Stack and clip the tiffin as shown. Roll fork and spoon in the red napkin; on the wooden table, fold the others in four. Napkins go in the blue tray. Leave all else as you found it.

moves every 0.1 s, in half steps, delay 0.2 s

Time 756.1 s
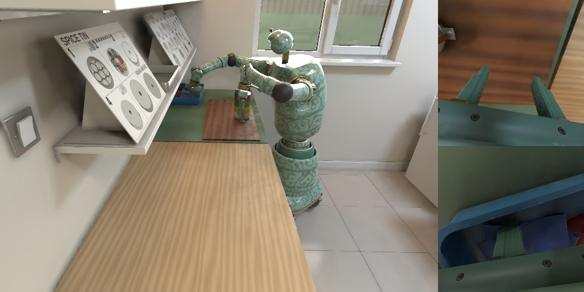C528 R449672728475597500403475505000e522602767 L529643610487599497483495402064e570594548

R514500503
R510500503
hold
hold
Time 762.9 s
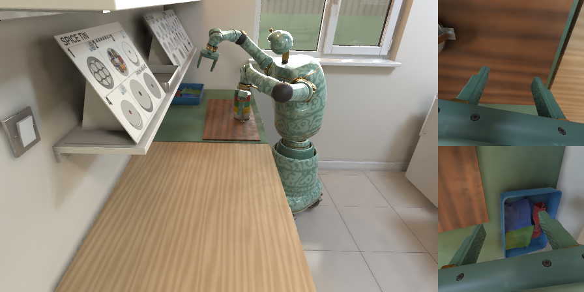C528 R476608705468594516406472480081e534563756 L529643610487599497483495402064e570594548

hold
hold
hold
hold
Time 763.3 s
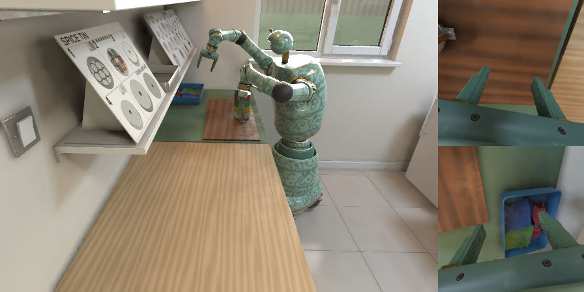C528 R476608705468594516406472480081e534563756 L529643610487599497483495402064e570594548

hold
hold
hold
hold
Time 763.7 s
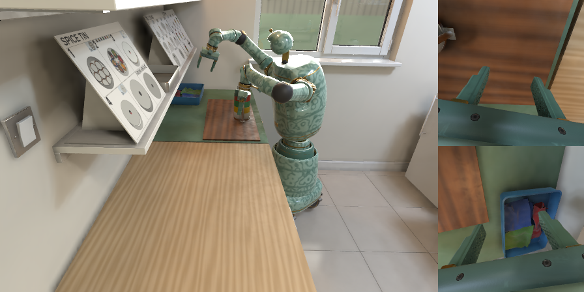C528 R476608705468594516406472480081e534563756 L529643610487599497483495402064e570594548

done
